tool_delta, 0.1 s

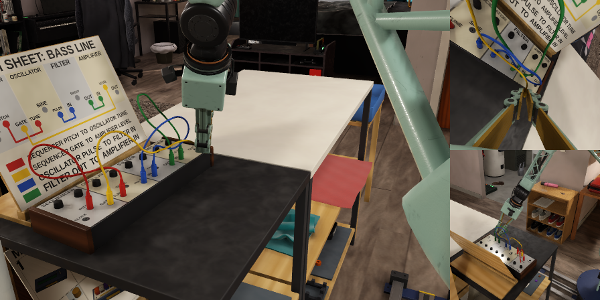R -57 382 934, -8 88 46, 10 -45 89, 11. Camera 1298, -1 40 92, 100 2 0

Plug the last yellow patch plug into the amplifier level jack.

R507510499501526524489
